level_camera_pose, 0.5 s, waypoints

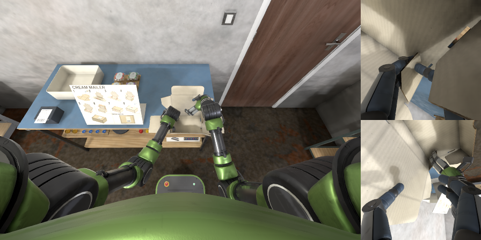R 65 677 464, -48 79 39, -47 14 -87, 70, tips 0 -44 146, 12 43 147, -12 42 147. L -49 873 472, 27 85 45, -87 41 -27, 0, tips 0 -4 137, 12 -16 148, -12 -13 148. Base. Head 0 62. Camera 1696, 0 88 47, 100 0 0
R516669366452579539453514413070t500500500i500500500m500500500 L488718368527585545413541473000t500500500i500500500m500500500 B500500500 E500500

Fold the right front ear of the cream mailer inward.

R519673362445576533441493419041t500516500i500484500m500484500 L488722368526586544413540473000t500492498i500527488m500525488
